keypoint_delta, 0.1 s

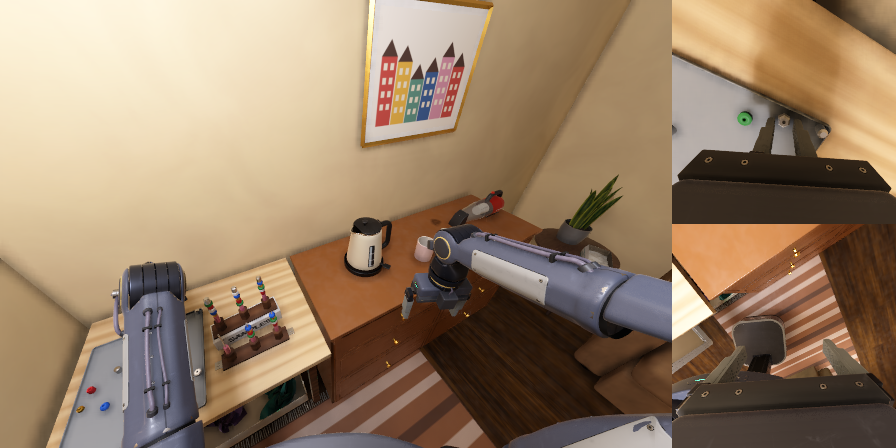R 232 505 317, 1 100 0, 100 -1 5, 110. L -559 738 435, 0 100 0, 67 0 74, 25. Base. Camera 1568, 0 60 80, 100 0 0

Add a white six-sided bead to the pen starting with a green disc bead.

R500500500 L500512500501500500501500500 B500500500
